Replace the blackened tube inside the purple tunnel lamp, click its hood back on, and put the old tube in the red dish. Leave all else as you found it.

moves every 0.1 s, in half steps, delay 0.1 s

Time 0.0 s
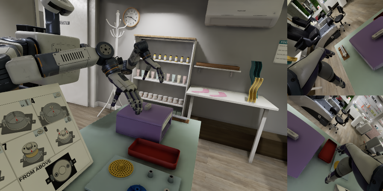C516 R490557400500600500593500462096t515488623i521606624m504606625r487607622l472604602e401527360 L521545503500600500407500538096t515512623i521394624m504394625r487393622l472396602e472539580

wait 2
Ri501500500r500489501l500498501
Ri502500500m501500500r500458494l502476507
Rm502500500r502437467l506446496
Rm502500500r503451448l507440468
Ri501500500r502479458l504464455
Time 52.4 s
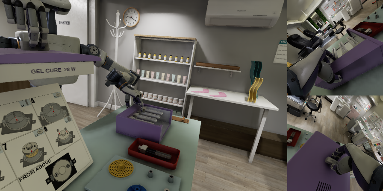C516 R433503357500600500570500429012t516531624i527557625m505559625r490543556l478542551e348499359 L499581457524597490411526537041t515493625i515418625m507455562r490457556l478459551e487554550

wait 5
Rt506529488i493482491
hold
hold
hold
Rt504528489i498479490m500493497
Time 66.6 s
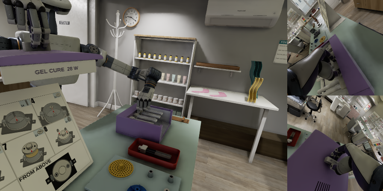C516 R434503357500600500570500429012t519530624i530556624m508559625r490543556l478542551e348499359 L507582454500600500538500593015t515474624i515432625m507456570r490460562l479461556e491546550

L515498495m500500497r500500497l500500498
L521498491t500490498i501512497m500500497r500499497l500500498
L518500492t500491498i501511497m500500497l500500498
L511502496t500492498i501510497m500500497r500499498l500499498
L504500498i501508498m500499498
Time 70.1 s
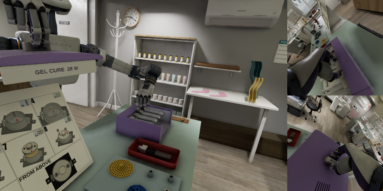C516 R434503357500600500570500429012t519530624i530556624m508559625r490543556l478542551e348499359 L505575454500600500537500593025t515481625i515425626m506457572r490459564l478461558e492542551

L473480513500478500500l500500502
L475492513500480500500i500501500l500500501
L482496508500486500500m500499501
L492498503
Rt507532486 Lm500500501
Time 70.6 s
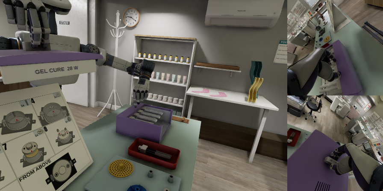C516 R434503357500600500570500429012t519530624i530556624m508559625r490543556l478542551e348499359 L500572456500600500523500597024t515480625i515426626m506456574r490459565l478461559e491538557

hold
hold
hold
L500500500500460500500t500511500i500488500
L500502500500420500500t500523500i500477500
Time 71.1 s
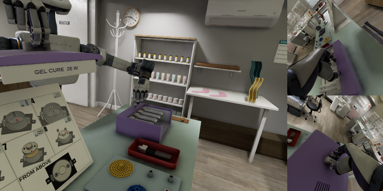C516 R434503357500600500570500429012t520530624i530556624m508559625r490543556l478542551e348499359 L500572456500600500514500599027t515483625i515424626m506457575r490459565l478461559e490538558

L499500502500402500500
L499498502500400500500
L500498500500400500500
L500500497498398499500
L500500497500400497500
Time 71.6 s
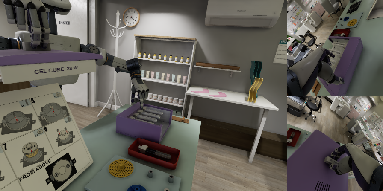C516 R434503357500600500570500429012t520530624i530556624m508559625r490543556l478542551e348499359 L500572456500600500434500575058t515503625i515404626m506457575r490459565l478461559e490540557

L498500499500406497500
L497502500498438496500
L496504502496472489500
L496506505494494482500
L493506505493500475500
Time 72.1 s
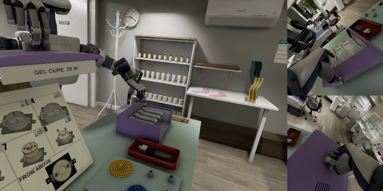C516 R434503357500600500570500429012t520530624i530556624m508559625r490543556l478542551e348499359 L500572456508600497408508537058t515503625i515404626m506457575r490459565l478461559e491549546

L495508503491502474500
L494508500491502479500
L497516500495500488500
L499524502
L500530500
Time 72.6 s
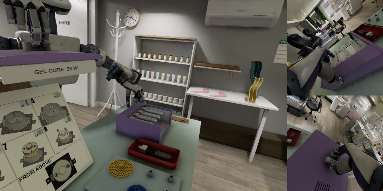C516 R434503357500600500570500429012t520530624i530556624m508559625r490543556l478542551e348499359 L500575456522597491410524537058t515503625i515404626m506457575r490459565l478461559e490550549

L500530500
L500528500
L499526502
L499516502
hold
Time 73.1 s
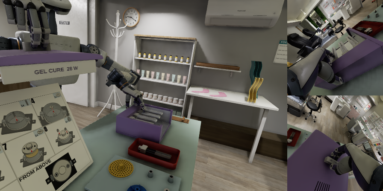C516 R434503357500600500570500429012t520530624i530556624m508559625r490543556l478542551e348499359 L500582457522597491410524537058t515503625i515403625m506457575r490459565l478461559e488553550

hold
L501502498t500489500i500512500
hold
Lt500490500i500512500
Lt500503500i500513501
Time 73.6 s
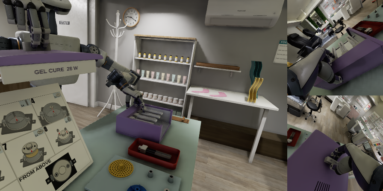C516 R434503357500600500570500429012t520530624i530556624m508559625r490543556l478542551e348499359 L500582456523597491410525537049t515496625i515409625m506457575r490459565l478461559e488553550

Li500514501
L500506500
Lt500497500i501503500
Lt501485500i502513500m500500498r500500499l500500499
Lt501472499i503525498m500500497r500500497l501500497
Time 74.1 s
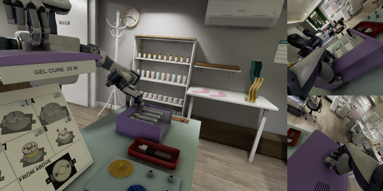C516 R433503357500600500570500429012t520530624i530556624m508559625r490543556l478542551e348499359 L500581456524597491410525537048t515497625i514411625m506457574r490459565l478461559e488553550

Lt502465496i504536494m500500497
Lt502467496i504536494m500500497r500500497l501499498
Lm500500497r500500497l500500498
Lt501474497i502529496m500500497l500500498
Lt500480499i501523498m500500497r500500497l500500498
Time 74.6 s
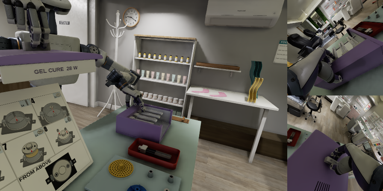C516 R433503357500600500570500429012t520530624i530556624m508559625r490543556l478542551e348499359 L500581456524597491410526536044t515494625i515414625m506457569r490459561l479460555e488553550

Lt500486499i501517499m500500497r500499498l500499498
Lt501492500i501510500m500499499l500499500
Lt501495500i501508500m500500501r500499501l500500501
Lm500500503r500500502l500501502
Lr500501503l500501502
Lm500500502
Rt506533486i490482492
Ll501500501
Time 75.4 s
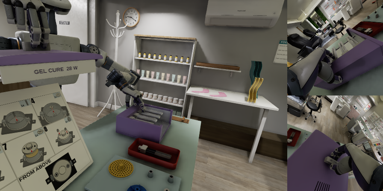C516 R433503357500600500570500429012t520530624i529556624m508559625r490543556l478542551e348499359 L500581456524597491410525537046t515496625i514412625m506456570r490459562l478460556e488553550

Rt506533485i493482492
Rt503531486i499482493m499494497
hold
Rt497529487i498479492m499496498
hold
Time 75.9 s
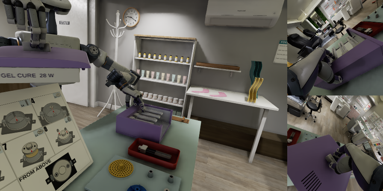C516 R433503357500600500570500429011t524534624i523562626m507557624r490543556l478542551e348499359 L500581456523597491411525537046t515496625i514412625m506456570r490459562l479460556e488553550

Rt498528487i497478491m499493496
hold
hold
Rt499528488i497479491m499491496
hold
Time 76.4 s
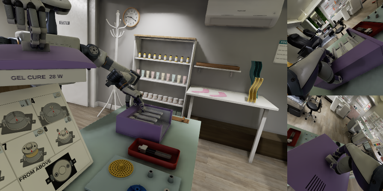C516 R433503357500600500570500429011t521534624i523562626m507559625r490543556l478542551e348499359 L500581456523597491411525537046t515496625i514412625m506456570r490459562l479460556e488553550

Rt498528487
hold
hold
hold
Rt499528487i499481492
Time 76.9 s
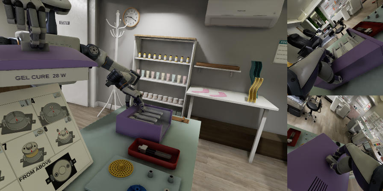C516 R433503357500600500570500429012t518533624i522561626m507559625r490543556l478542551e348499359 L500581456523597491411525537046t515496625i514412625m506456570r490459562l479460556e488553550

hold
hold
hold
Rt503528488m498487494
hold
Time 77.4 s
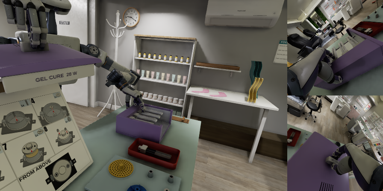C516 R433503357500600500570500429012t514533623i524559625m508562626r490543556l478542551e348499359 L500581456523597491411525537046t515496625i514412625m506456570r490459562l479460556e488553550

hold
hold
Rt504528488m499486493
hold
hold
L499508502
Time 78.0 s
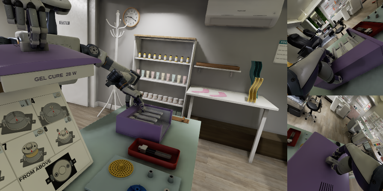C516 R433503357500600500570500429012t514533623i524559625m507561625r490543556l478542551e348499359 L500581456523597491411525537046t515496625i514412625m506456570r490459562l479460556e488553550

L496510502
Rt505528488 L495512503
L492512503t500495500
Lt500496500
L495510503i501512501
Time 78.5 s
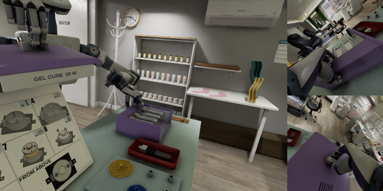C516 R434503357500600500570500429012t515533624i524559625m507561625r490543556l478542551e348499359 L499582457524597490411526537045t515493624i514409625m506456570r490459562l479460556e487553550

L495510503
hold
hold
Rt506528488i496482493
hold
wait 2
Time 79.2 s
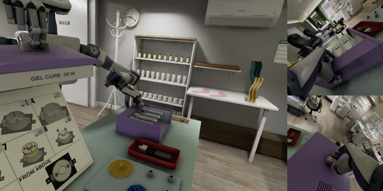C516 R434503357500600500570500429012t516533624i523560626m507560625r490543556l478542551e348499359 L499582457524597490411526537045t515493624i514408625m506456570r490459562l479460556e487553551

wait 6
Lt501498500
hold
Rt502528488i497481492m499488495
hold
hold
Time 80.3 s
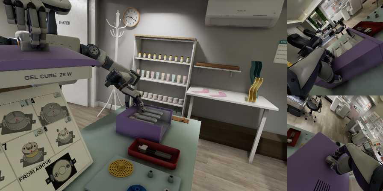C516 R434503357500600500570500429012t517533624i523560626m507560625r490543556l478542551e348499359 L499582457524597490411526537045t515492624i514408625m506456570r490459562l479460556e487553551

hold
hold
hold
hold
hold
hold
hold
Lt500499500
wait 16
Rt502527489
hold
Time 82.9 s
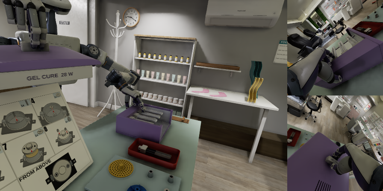C516 R434503357500600500570500429012t516533624i523560626m507560625r490543556l478542551e348499359 L499582457524597490411526537045t515493624i514408625m506456570r490459562l479460556e487553551

hold
hold
hold
hold
hold
hold
hold
hold
hold
hold
hold
hold
hold
Li501514500
hold
hold
Li501514501
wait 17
Lt501493500i506508501
Lt502484500i506513501
hold
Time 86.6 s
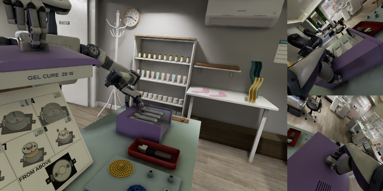C516 R434503357500600500570500429012t516532624i523559626m507560625r490543556l478542551e348499359 L499582457524597491410526536044t516491625i518407625m506456570r490459562l479460556e487553551

Lt501488500i502515501
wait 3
Lt501489500
Lt502489500
hold
Rt504527489 Lt502489499
hold
hold
